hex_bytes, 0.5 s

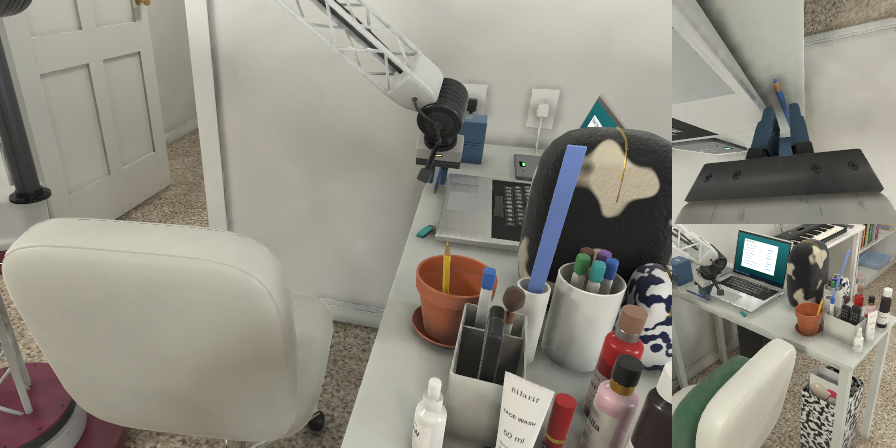R 239 433 1103, 11 91 40, -96 0 27, 16. Camera 468, 1 45 89, 100 -1 0

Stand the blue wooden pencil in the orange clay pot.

83C7FE885800800800FFE
